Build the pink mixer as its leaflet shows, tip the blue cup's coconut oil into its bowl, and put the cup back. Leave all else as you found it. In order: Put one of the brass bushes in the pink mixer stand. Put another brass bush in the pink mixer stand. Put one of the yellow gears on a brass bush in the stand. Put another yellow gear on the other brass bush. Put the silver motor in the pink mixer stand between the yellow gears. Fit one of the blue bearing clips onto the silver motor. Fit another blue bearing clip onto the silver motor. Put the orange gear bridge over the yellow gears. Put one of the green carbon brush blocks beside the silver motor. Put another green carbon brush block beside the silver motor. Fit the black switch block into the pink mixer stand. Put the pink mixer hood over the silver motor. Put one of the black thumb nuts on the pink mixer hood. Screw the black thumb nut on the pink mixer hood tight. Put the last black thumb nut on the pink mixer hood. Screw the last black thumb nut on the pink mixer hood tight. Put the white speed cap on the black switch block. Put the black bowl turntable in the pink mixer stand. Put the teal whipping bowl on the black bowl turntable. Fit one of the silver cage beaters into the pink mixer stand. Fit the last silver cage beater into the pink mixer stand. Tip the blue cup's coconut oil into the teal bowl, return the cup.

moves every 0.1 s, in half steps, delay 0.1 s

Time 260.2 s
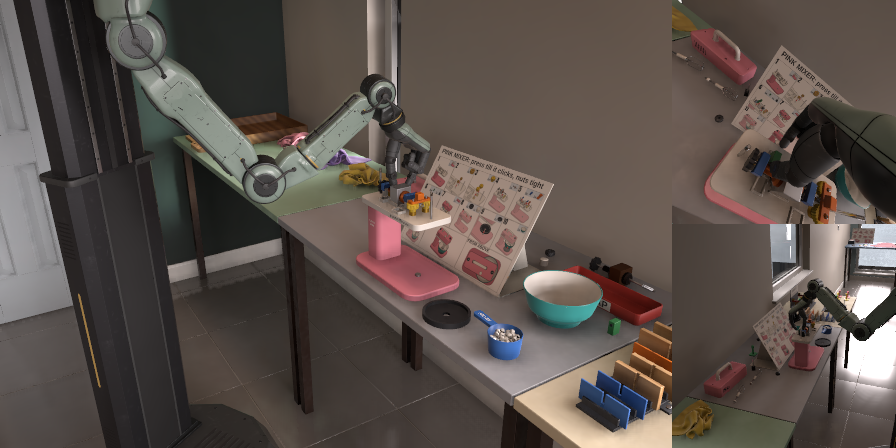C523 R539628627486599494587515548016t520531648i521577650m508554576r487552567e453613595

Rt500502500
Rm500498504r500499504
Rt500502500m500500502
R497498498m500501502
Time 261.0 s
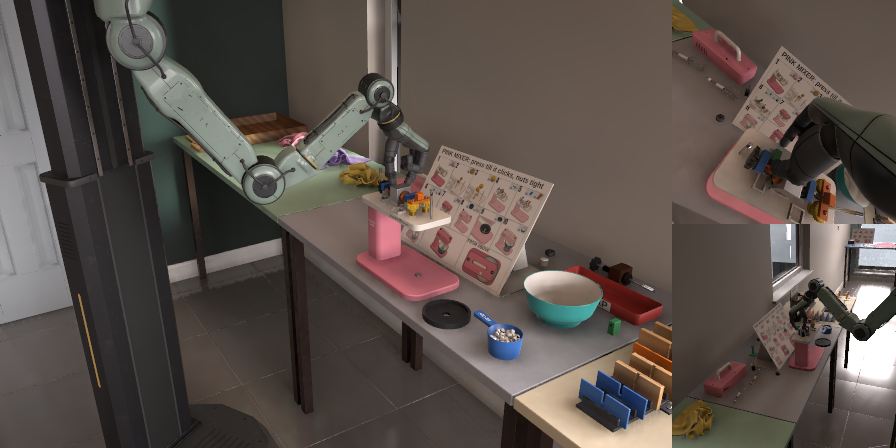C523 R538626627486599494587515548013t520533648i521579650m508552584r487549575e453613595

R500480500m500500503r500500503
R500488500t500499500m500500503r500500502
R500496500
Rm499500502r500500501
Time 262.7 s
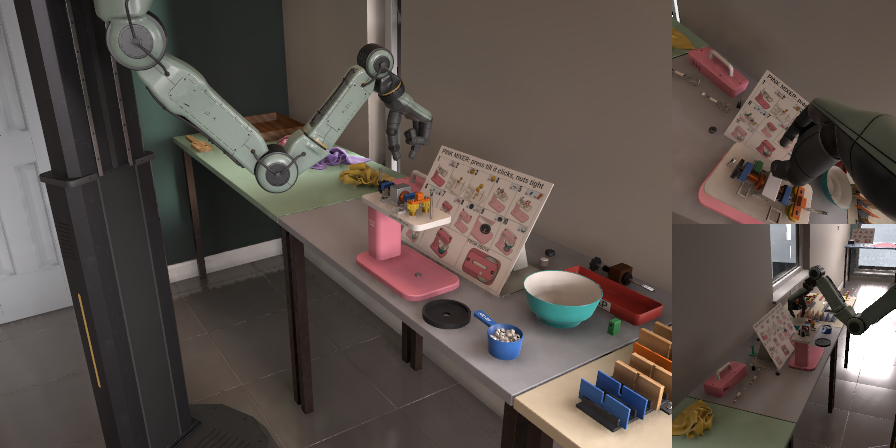C523 R540609628491599495587510548015t519532648i521580650m508552590r487548580e460607597

hold
B505500500
B513500500
R502500497 B522500500
B530500500
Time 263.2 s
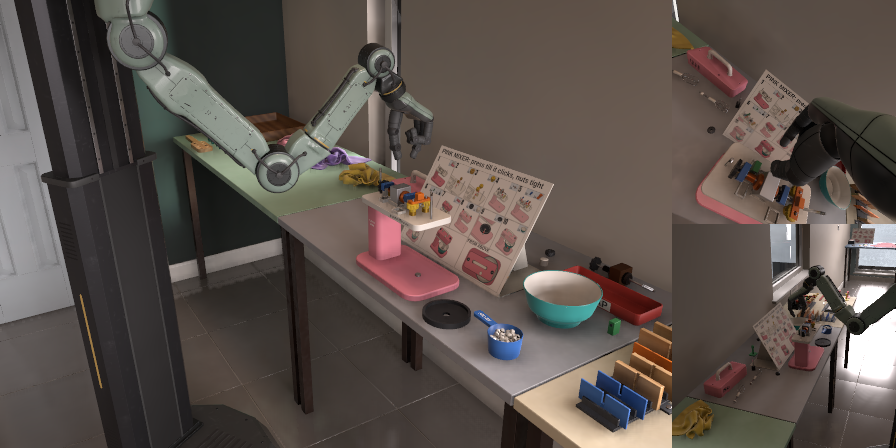C523 R543609626492600495587510548015t519532648i521580650m508552590r487548580e465607594

B537500500
B544500500
B550500500
B554500500
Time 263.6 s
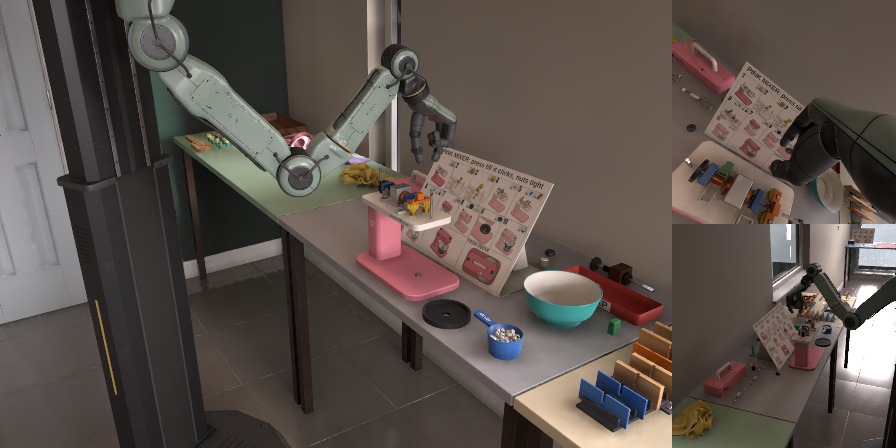C523 R559609617491600495587510548015t519532648i521580650m508552590r487548580e481607584

B557500500
B560500500
B560500500
B558500500
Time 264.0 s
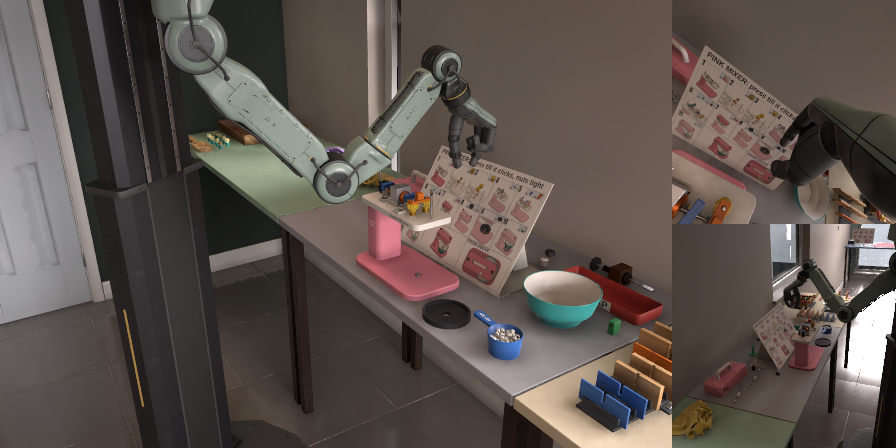C523 R581609603491599495587510548015t519532648i521580650m508552590r487548580e504607571

B556500500
B552500500
B548500500
B542500499
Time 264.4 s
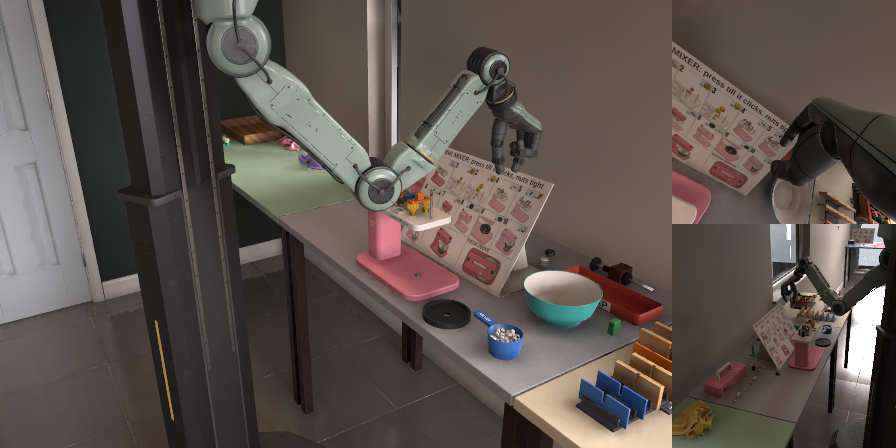C523 R602609590491599495587510548015t519532648i521580650m508552590r487548580e524607558

B534500499
B526500500
B518500500
B509500500
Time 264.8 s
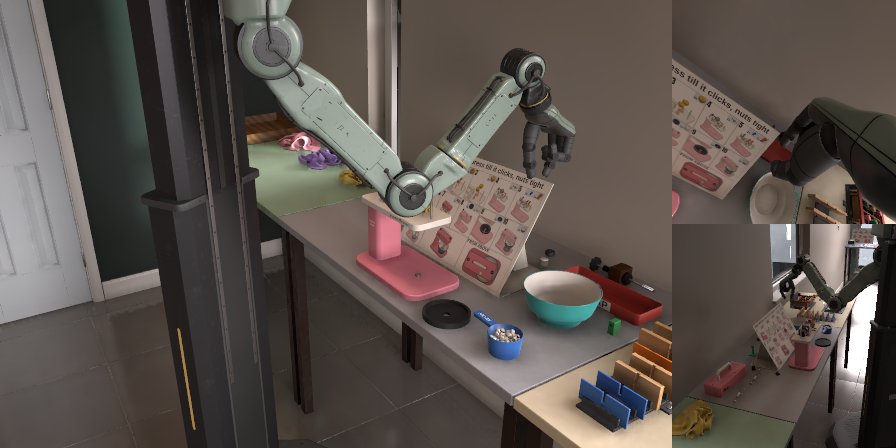C523 R615609583491599495587510548015t519532648i521580650m508552590r487548580e534607552

hold
hold
R510512490500498500500t500497500i499503500
R527530476500496500500t500496500
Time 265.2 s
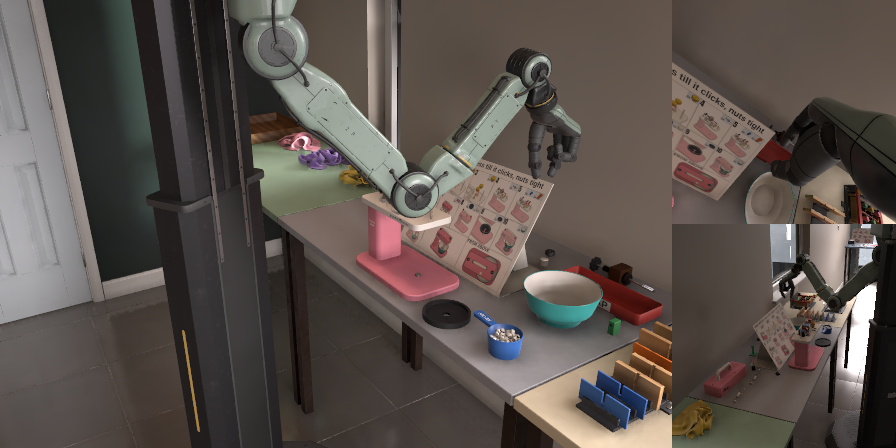C523 R615609582491599495587510548015t519532648i521580650m508552590r487548580e535607551

R541548458501496498500i499503500
R545560444501496498500
R543570430502496497500
R542578421504496495500
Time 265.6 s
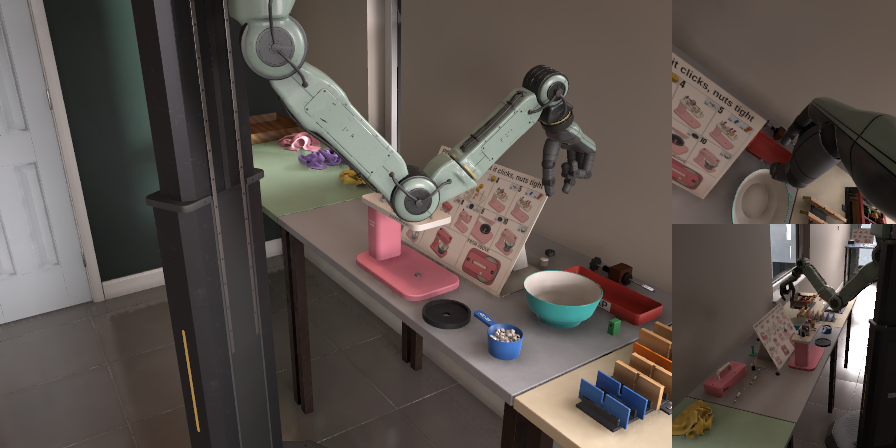C523 R625620572491600495585510551021t519529648i520583650m508553590r487548580e535608544

R544584415504498495500
R546586414504498495500
R544586415502498494500
R542586416501500493500
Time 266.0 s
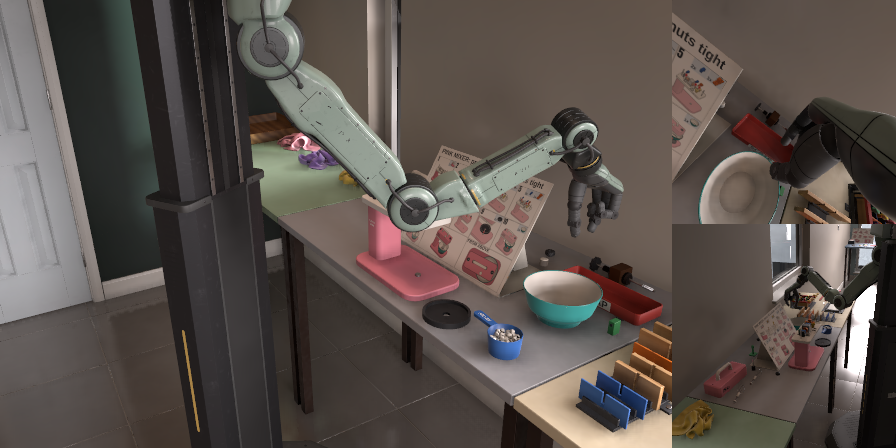C523 R635639554493600498584507553021t519528648i520583650m508553590r487548580e535609534

R539586419501500493500
R537584422503500492500
R530578434503500492500
R520568449501502493500
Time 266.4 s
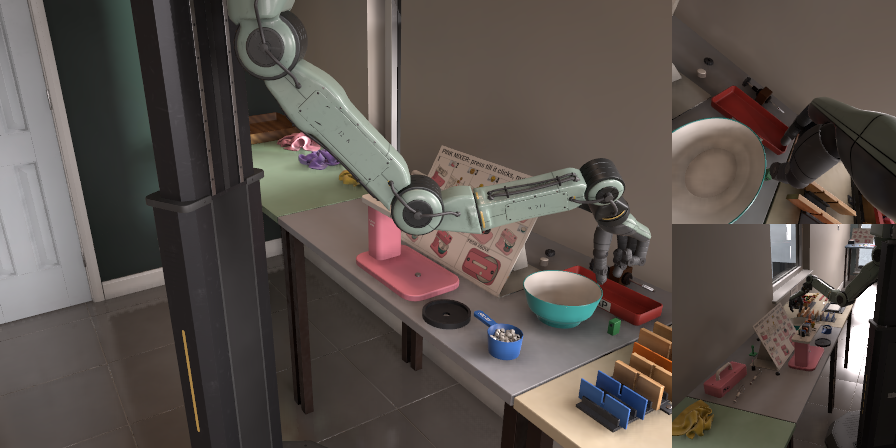C523 R643658537497600500584503554021t519528648i520583650m508553590r487548580e538605527

R510556472499502494500
R503540490
R501520498
R500506500
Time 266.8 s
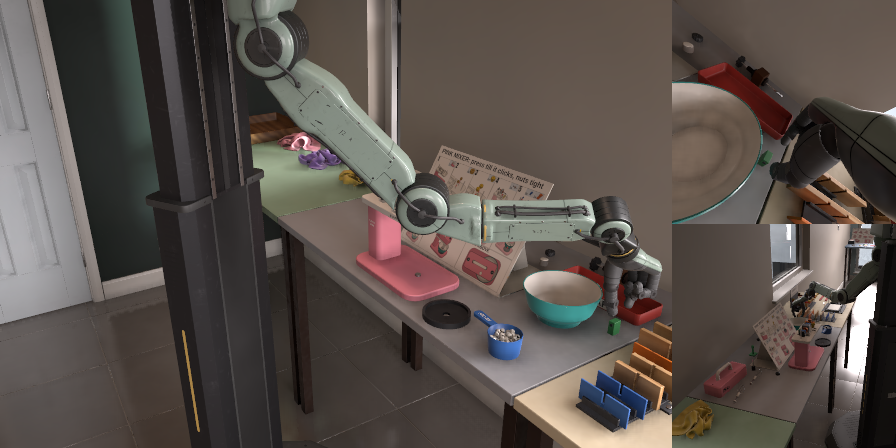C523 R645669531499600500585501553021t519528648i520583650m508553590r487548580e538604525

hold
R500500500
R499502502
R497516508501504498500
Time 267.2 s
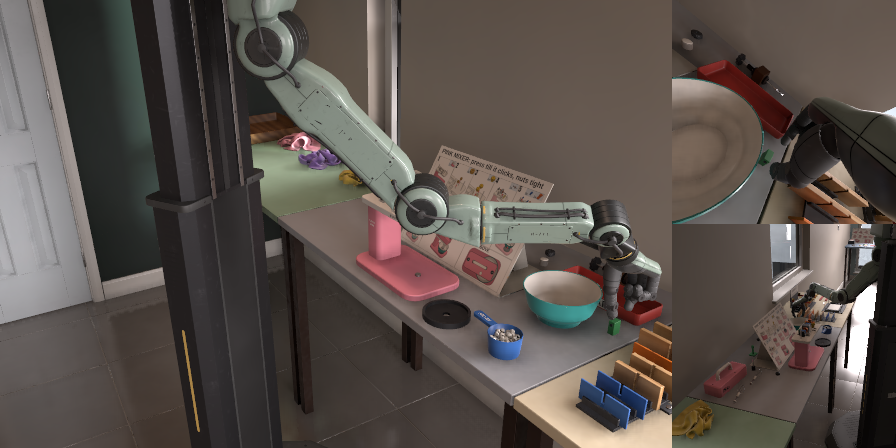C523 R645669531500600500585500553021t519528648i520583650m508553590r487548580e538605525

R494532511501506498500
R494538508500504500500
R498532503
R500518500
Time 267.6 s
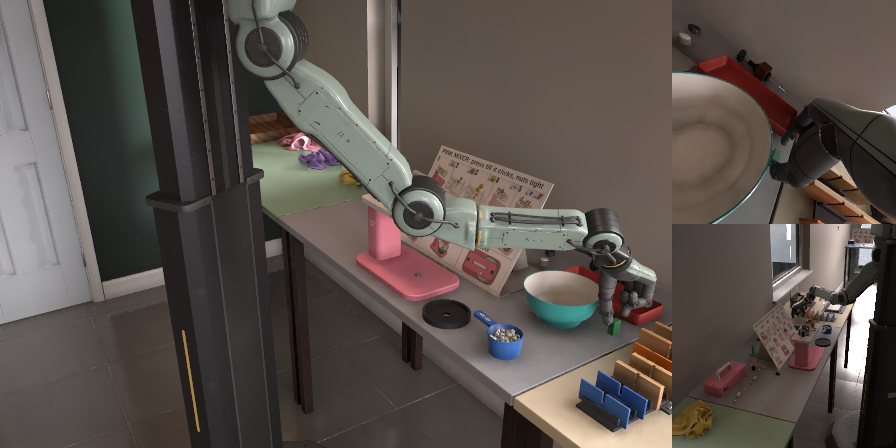C523 R645676533500600500586500551021t519528648i520583650m508553590r487548580e537606526

hold
hold
Rt500502500i500498500
Rt500505500i500495500
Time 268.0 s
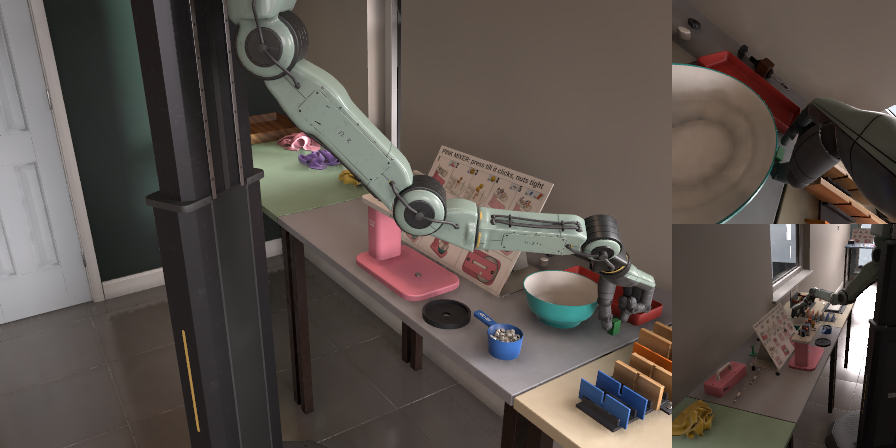C523 R645677533500600500586500551020t519529648i520583650m508553590r487548580e537606526

hold
Rt500504500i501495500
Rt500503500i501495500
Rt500503500i501495500
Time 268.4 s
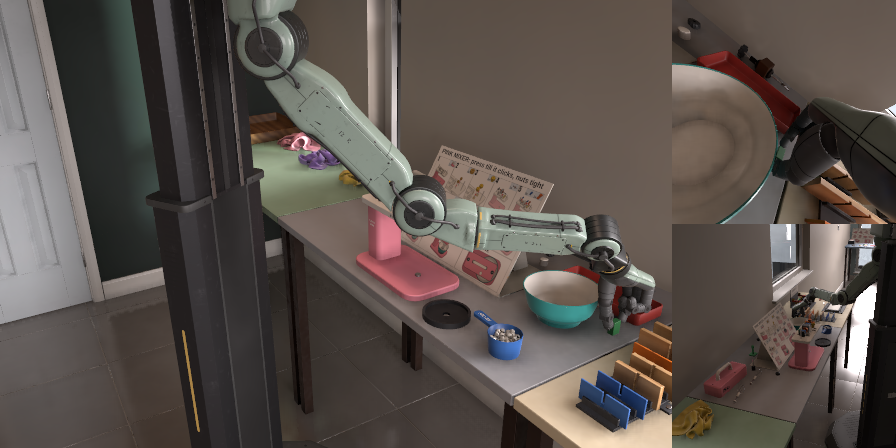C523 R645677533500600500586500551012t520534648i521577650m508553590r487548580e537606526

Rt500503500i500495500
Rt500499500i500498500
Rt501506499i501493498m500500498r500500499
Rt501512497i502488496m500499496r500500496
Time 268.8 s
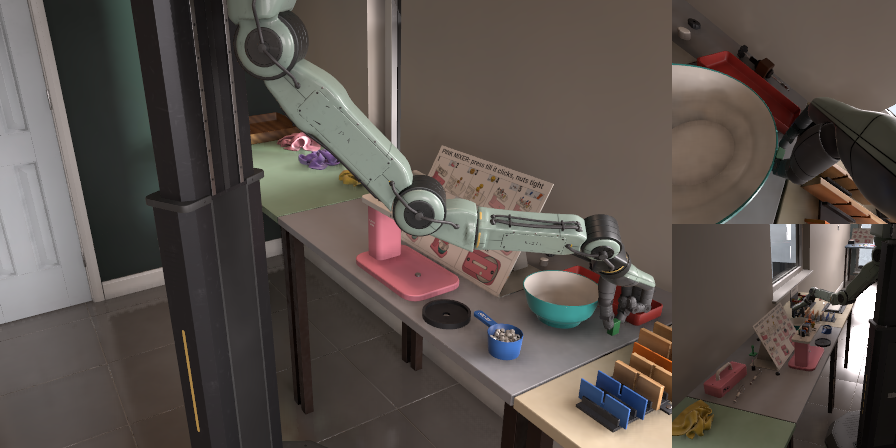C523 R645677533500600500586500551010t519534649i521574650m508553589r487548579e537606526

Rt501517495i502485494
Ri502486495m500500496r500500496
Rt501517495i502486495m500500496r500500497
Rt502516496m500500496r500500497
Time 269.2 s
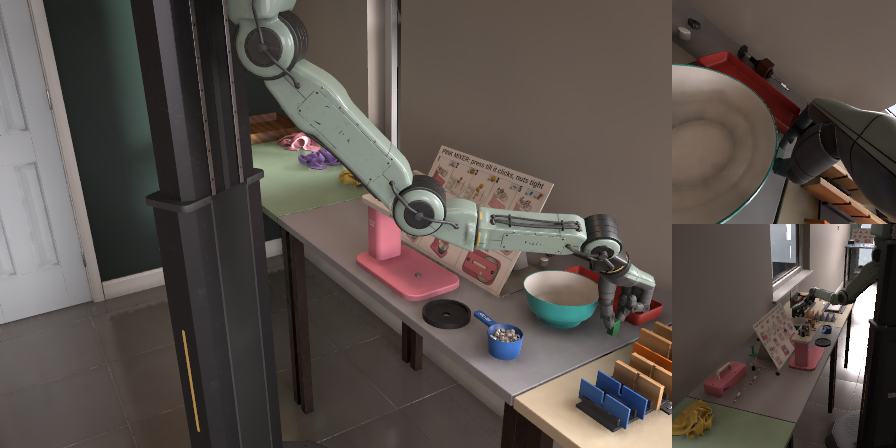C523 R645677533500600500586500551007t519537648i521572649m508552584r487548574e537606526

Rm500500496r500501497
R500500500m500500496r500501497
R500490500
R500474500m500500496r500501497
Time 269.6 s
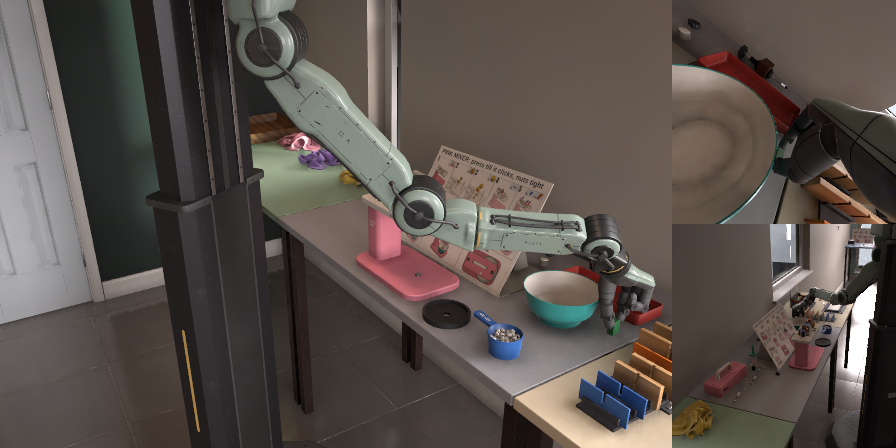C523 R645676533500600500586500551007t519537648i521572649m508552579r487549571e537606526

R500460500
R498448499
R494430501i502486496m500502499r500502498
R490414503
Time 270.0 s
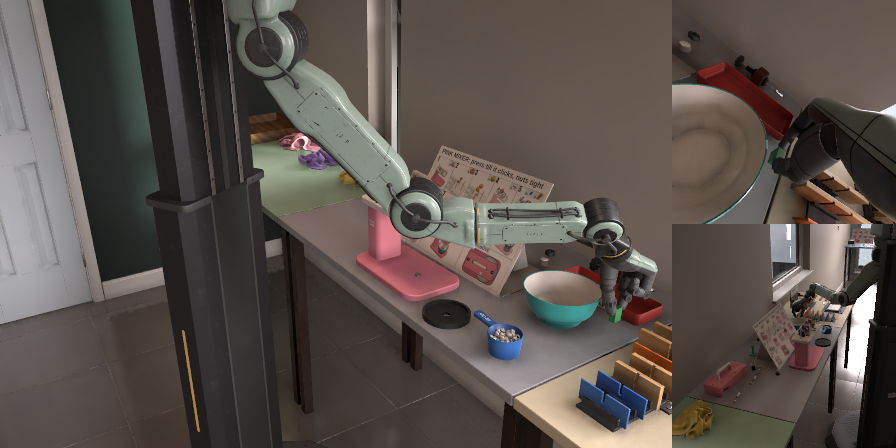C523 R644665533501600500586499550007t519537648i521573649m508553576r487551568e535608526

R485400503
R478390503500498503500
R473388502
R473392502
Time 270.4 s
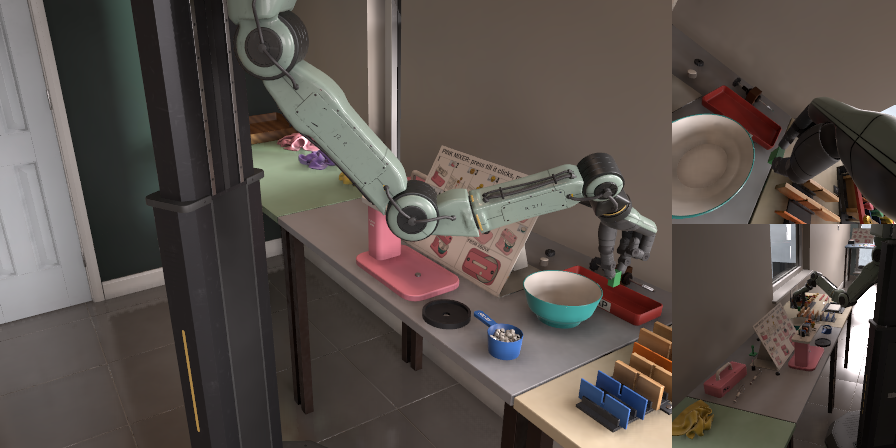C523 R639641534501600500586499551007t519537648i521573650m509554576r487552567e534608526

R473404502502500501500
R473418502
R474438500499500502500
R479456501
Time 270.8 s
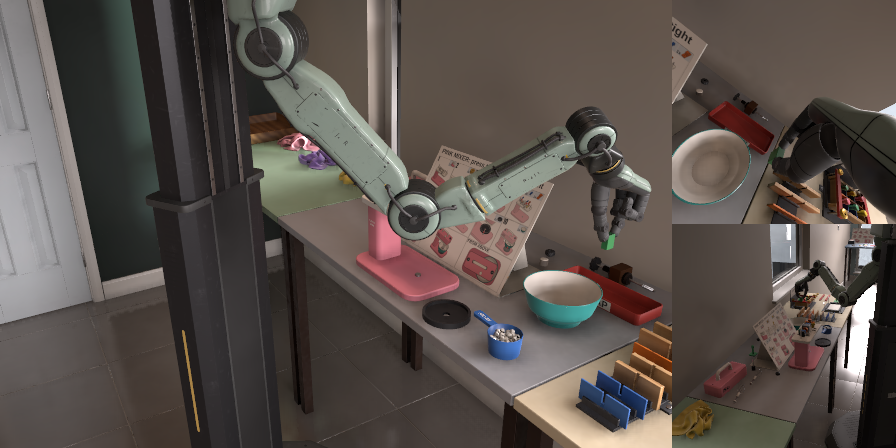C523 R633623534502600500586499551007t519537648i521573650m509554576r487552567e535608526

R489476501
hold
hold
hold
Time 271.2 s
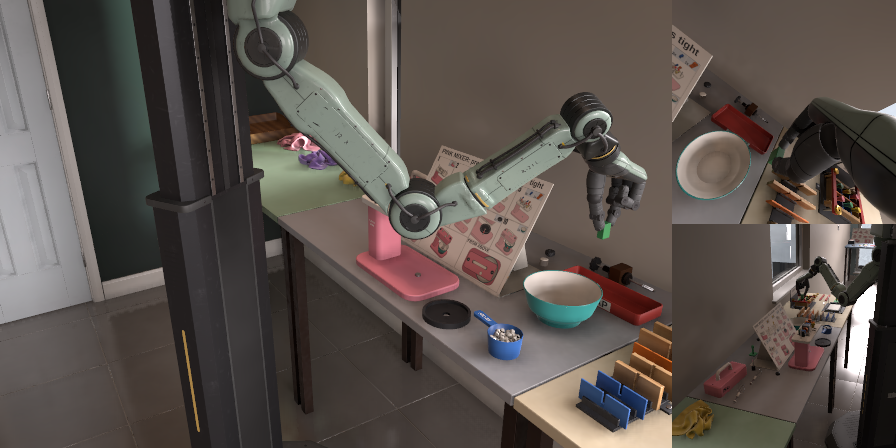C523 R632620534501600500586499551007t519537648i521573650m509554576r487552567e535607526

hold
hold
B501500496
B501500484
B500500471
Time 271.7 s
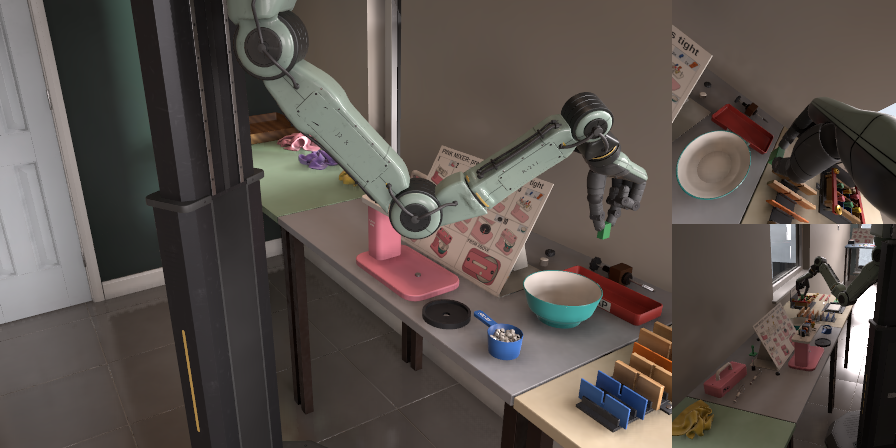C523 R632620532501600500587500550007t519537648i521573650m509554576r487552567e535607524

R498500496 B500500466
B500500472
B499500486
R502500504 B495500498
